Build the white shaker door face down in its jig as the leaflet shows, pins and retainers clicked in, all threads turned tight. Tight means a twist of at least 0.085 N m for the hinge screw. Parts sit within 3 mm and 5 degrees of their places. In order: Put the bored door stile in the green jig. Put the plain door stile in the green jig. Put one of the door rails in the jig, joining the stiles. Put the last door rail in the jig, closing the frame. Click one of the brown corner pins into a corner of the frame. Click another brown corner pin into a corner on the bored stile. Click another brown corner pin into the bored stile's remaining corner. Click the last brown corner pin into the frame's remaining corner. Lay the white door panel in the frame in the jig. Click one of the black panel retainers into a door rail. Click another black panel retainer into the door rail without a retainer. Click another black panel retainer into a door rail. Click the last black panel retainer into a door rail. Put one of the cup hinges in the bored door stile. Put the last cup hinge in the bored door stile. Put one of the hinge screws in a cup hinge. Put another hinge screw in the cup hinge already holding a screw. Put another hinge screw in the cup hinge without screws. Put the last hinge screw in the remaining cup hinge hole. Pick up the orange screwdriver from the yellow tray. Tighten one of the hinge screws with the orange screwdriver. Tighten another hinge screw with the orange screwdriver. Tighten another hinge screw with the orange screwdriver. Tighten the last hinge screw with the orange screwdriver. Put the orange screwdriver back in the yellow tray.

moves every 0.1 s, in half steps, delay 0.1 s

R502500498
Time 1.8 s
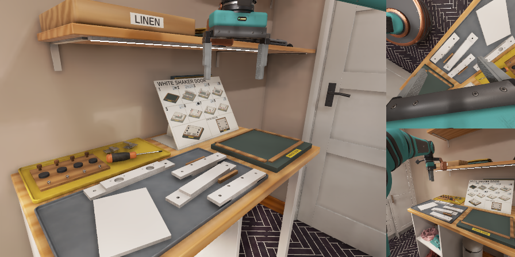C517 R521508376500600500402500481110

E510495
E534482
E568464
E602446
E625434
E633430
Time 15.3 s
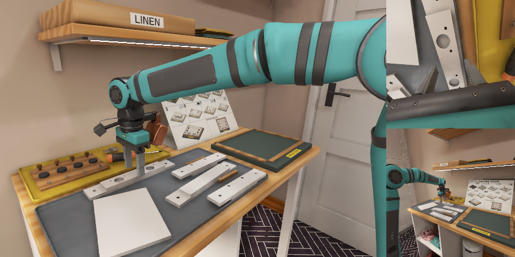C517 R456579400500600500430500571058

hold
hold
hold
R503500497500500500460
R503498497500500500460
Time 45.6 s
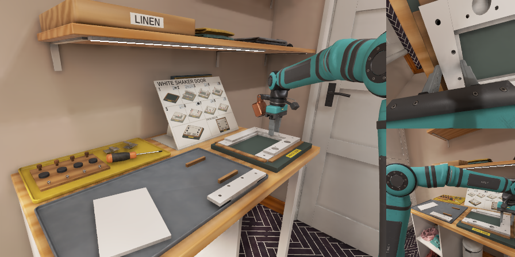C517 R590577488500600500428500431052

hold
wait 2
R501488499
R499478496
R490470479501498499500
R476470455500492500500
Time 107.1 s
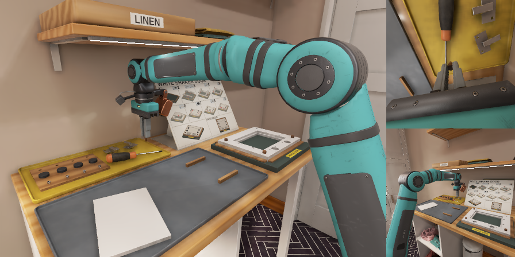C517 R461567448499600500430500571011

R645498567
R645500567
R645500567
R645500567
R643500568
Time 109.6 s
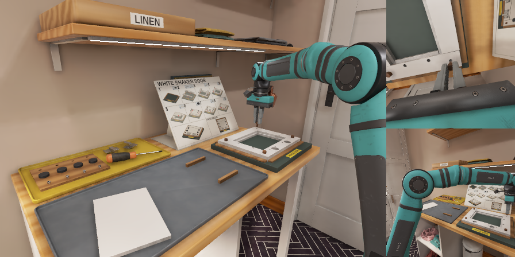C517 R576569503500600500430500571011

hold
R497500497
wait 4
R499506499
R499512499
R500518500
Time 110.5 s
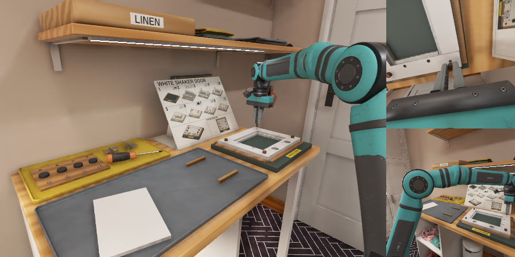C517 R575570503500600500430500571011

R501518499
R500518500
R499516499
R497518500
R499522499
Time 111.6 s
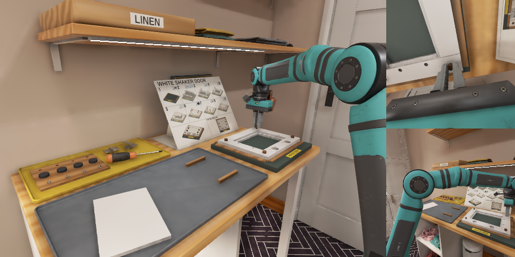C517 R575574504500600500430500571019

hold
R500498497500500500500
R500496497
R500484497
R501472499
R501474499
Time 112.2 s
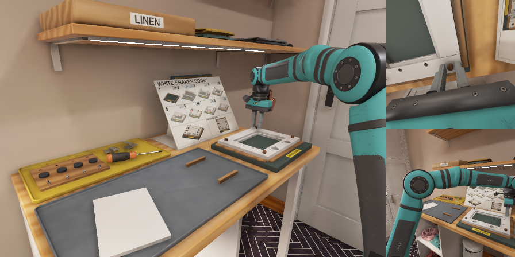C517 R575573503500600500429500571020

hold
hold
R499500499
R499500499500500500480
hold
hold
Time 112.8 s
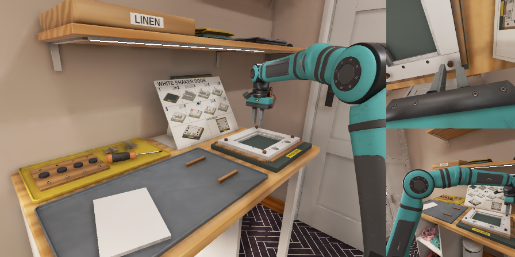C517 R575571504500600500430500571005

hold
R500506497
R500514497
R500524497
R501528499
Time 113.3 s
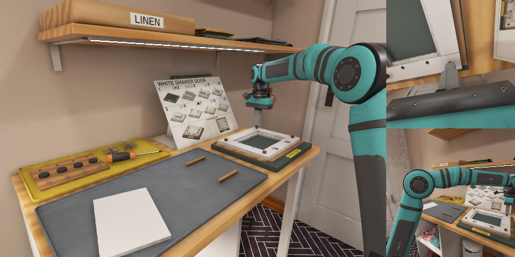C517 R575572503500600500430500571000

R501530499
R501538499
R501538499
hold
hold
R500532497
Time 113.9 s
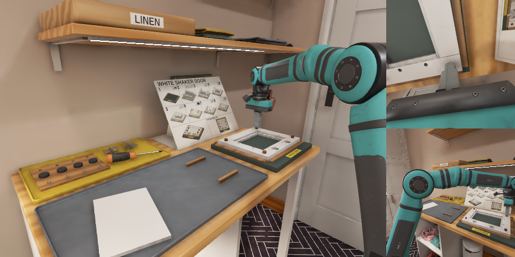C517 R575574504500600501429499571000

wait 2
R501512499
R497492494
R484480476
R466470452500498500500
R443468421500486500500
R426478398500476500540
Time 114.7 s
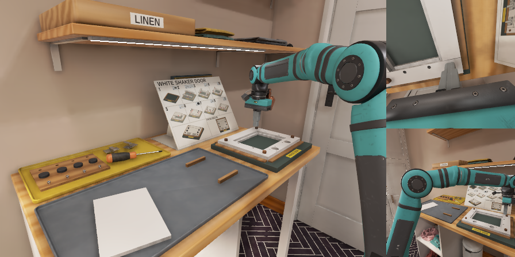C517 R571571498500600500429500570000

R416490386500468500540
R412496380500468500540
R410498379500468500540
R410498378500470500540
R409500378500470500531
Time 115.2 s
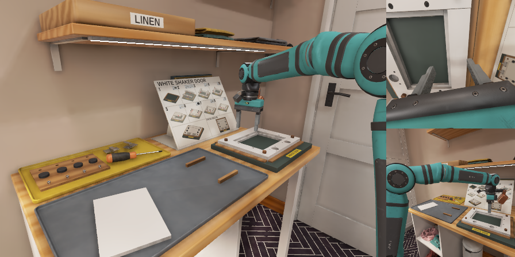C517 R554569476500600500416500554088

R410500377500470500500
R410500376498470501500
R411500377499472503500
R411500378499472503500
R411500377501472502500
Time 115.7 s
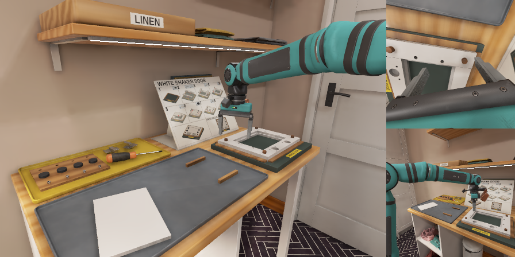C517 R536569453500600500407500536100

R410500378500470500500
R410500379500470500500
R410500379498470501500
R410500378498472500500
R409500378498472500500
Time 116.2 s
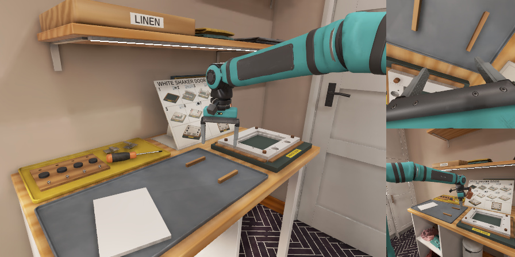C517 R519569429501600500401500517100

R410500377498472502500
R409500377498470502500
R410500378498470502500
R410500379500470502500
R411500377500472500500
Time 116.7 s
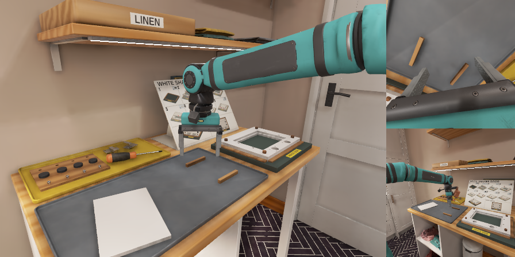C517 R501569406500600500400500497100

R410500377500472500500
R408500377498472500500
R409500378498470502500
R409500379498470502500
R409504379498468502500
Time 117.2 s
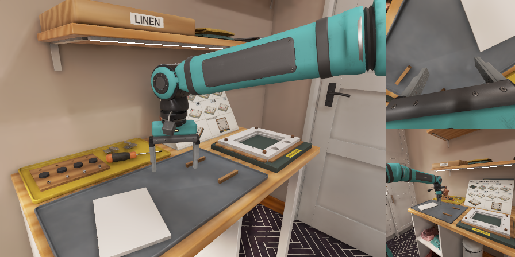C517 R484569383501600500403501477100

R409510378500468502500
R411522380499470502500
R415534386499472502500
R431544406497478501500
R447548430497484501500
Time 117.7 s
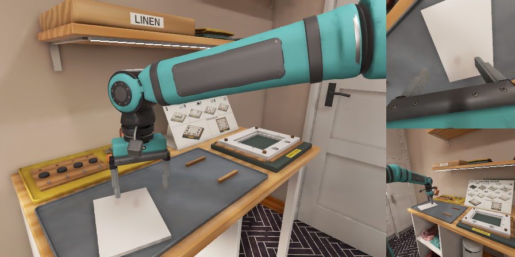C517 R467574361500600501409500459100

R469536457
R484522479
R496508491500498500500
hold
hold
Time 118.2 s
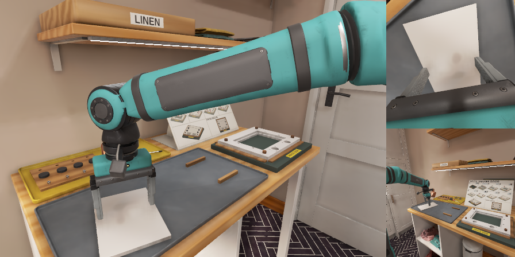C517 R463578355500600500411500455100

hold
hold
hold
R503500499
R504500500
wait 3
R501500498
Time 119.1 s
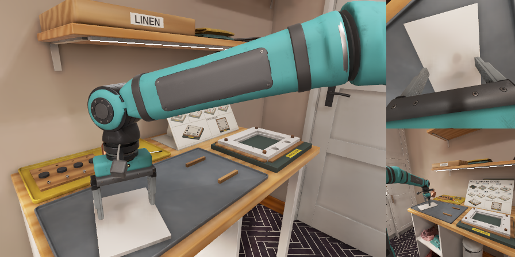C517 R463578355500600500411500455100

hold
R501502498
R501510498
R503518499
R503526499
R503528499
R501522498
R502512501
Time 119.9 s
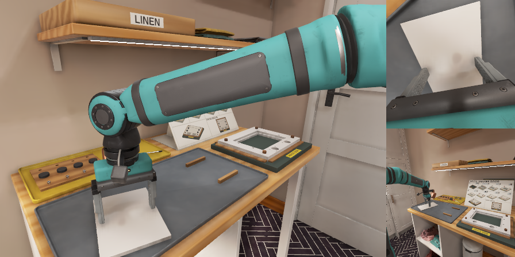C517 R463582355501600500411500455100

R513506514499496502500
R525506531500492500500
R539506547500488500500
R545506556500486500500
R550506559500486500500
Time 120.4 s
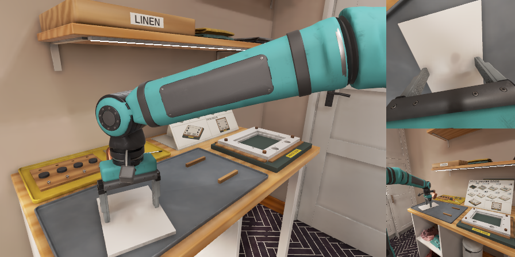C517 R467582360500600500413500451100

R551506559500484500500
R552506561500484500500
R552506563500484500500
R552506563500484500500
R552506562500484500500
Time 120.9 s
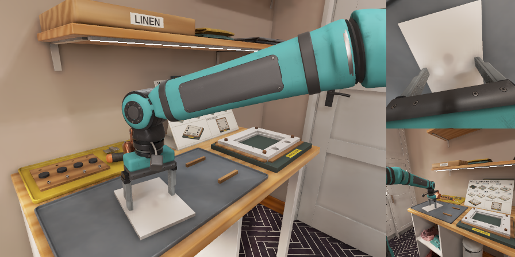C517 R476582372500600500418500443100

R552506562500484500500
R552506561500484500500
R552506564500484500500
R552506563500484500500
R550506559500484500500
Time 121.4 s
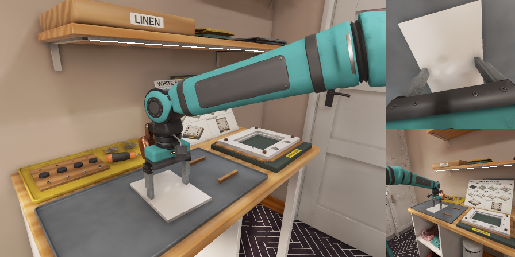C517 R485582384500600500425500434100

R543506551500486500500
R532506536
hold
hold
hold
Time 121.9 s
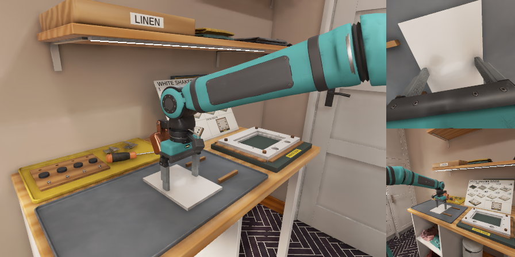C517 R492582392500600500430500429100

hold
hold
R499494496501500499500
R494484491504500496500
R482478479513500487500
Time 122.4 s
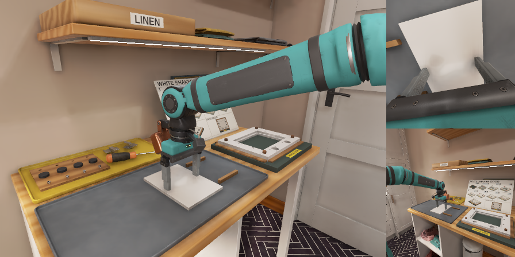C517 R492582392501600500430501429100

R472480469518502482500
R473498470517502483500
R485514479511502489500
R504520499
R520516514
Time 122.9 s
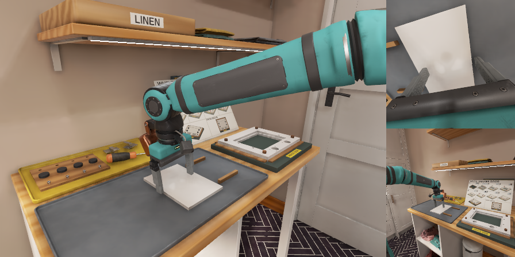C517 R488581388510599509430513430100

R530508527
R536504532
R537502534
R537500534
R538500535
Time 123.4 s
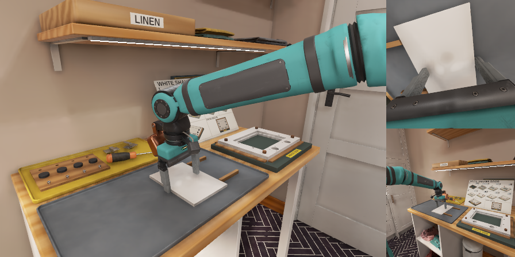C517 R494582394510599509430513430100

R537500534
R533500530
R527500524
hold
R510500507
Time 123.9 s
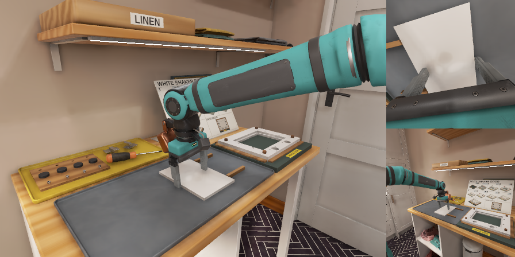C517 R499582399510599509430513430101

hold
R504496501
R506480503499500501500
R507462504496500504500
R511444506493500507500
R516436510492500509500
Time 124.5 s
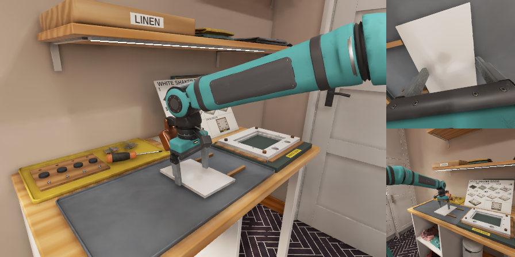C517 R499579400508599507429511430101

R521434515493500510500
R524436521493500510500
R530440527492500509500
R534444531492500509500
R538450535492500509500
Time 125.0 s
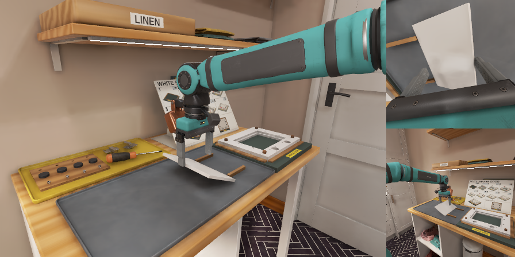C517 R503566403500600500429500430102

R541454538493500507500
R544462541493500507500
R547466544493500507500
R550474546493500507500
R551480548493500507500
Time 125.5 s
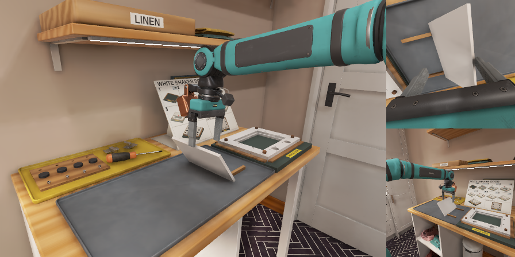C517 R510557410492599492429489430101

R551488548494500506500
R552494547494500506500
R550500547494500506500
R545504542494500506500
R533506530
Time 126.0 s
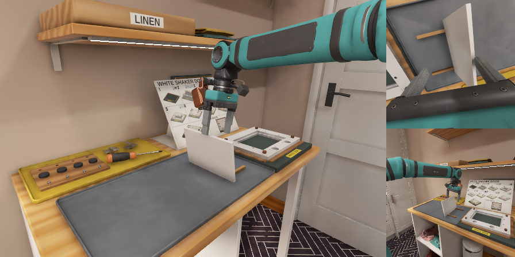C517 R520554419486598486430481431100

hold
hold
hold
R501498499
R500490497
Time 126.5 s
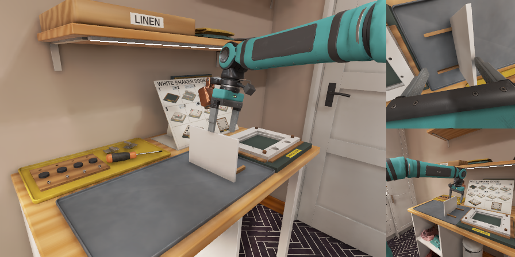C517 R523554422485598485431478431100

R494484492506502494500
R484480482508500492500
R470480468516500484500
R459482456520500480500
R456484453521500479500
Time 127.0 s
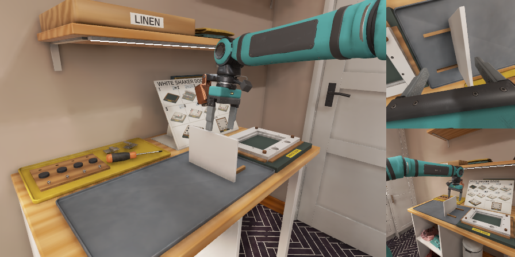C517 R519550419492599491430488430100

R460488458520500483500
R474492472514500489500
hold
hold
hold
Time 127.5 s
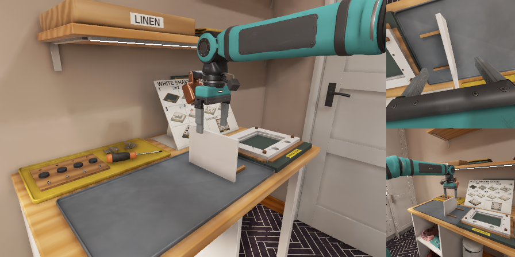C517 R514549413500600500429500430100

hold
hold
hold
R500518497500500500460
R500534497500500500460
R500550497500500500460
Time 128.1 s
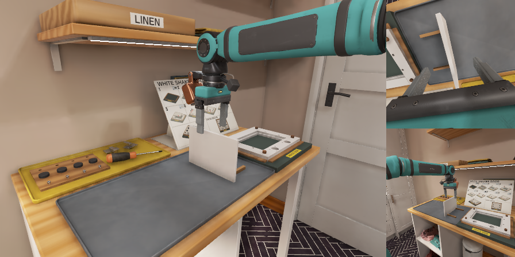C517 R514551413500600500429500430072

R501552499500500500462
R501540499
R501522499
hold
hold
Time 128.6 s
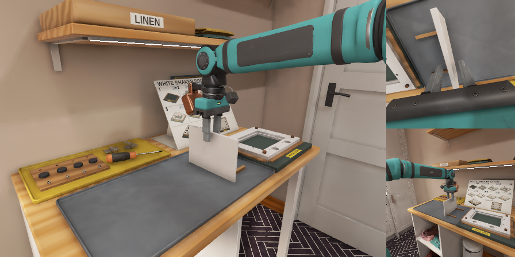C517 R514558413500600500429500430034

R500500497500500500466
hold
hold
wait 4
R501484499
R506466500500498500500
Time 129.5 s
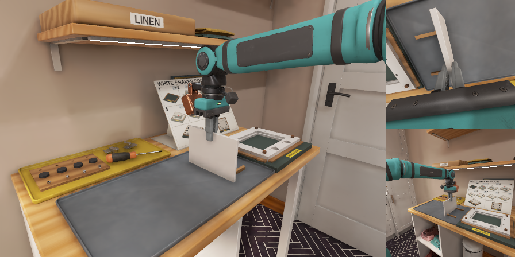C517 R513558413500600500429500430008

R520448511506490497500
R537440525510478496500
R559442548518464493500
R576450561523452492500
R586462574532442494500
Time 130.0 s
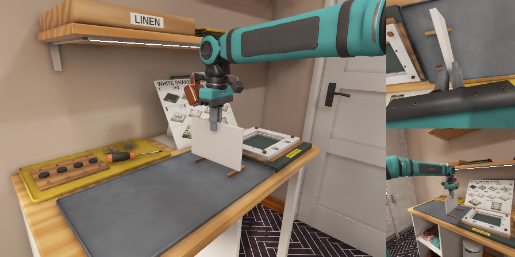C517 R519548418502600505438505422008

R593472578538434497500
R597482583542428500500
R602488589544426502500
R606494593544424502500
R609494595544424502500
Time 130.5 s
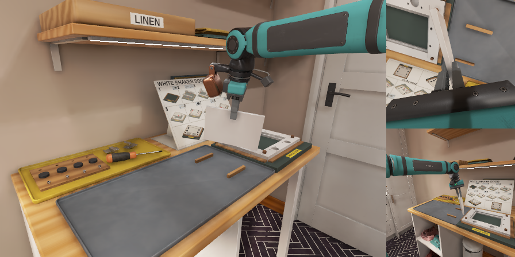C517 R537544434494596529478527406008

R609496593545424502500
R606498589544426502500
R597504582544428503500
R588508575542430503500
R585520570538436504500
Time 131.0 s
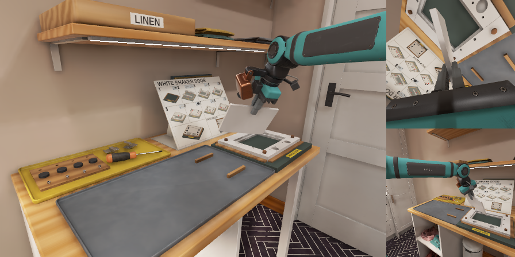C517 R556543452472584546523553418008

R582532570533442509500
R573542561526450511500
R560546549521458512500
R540536530513472509500
hold
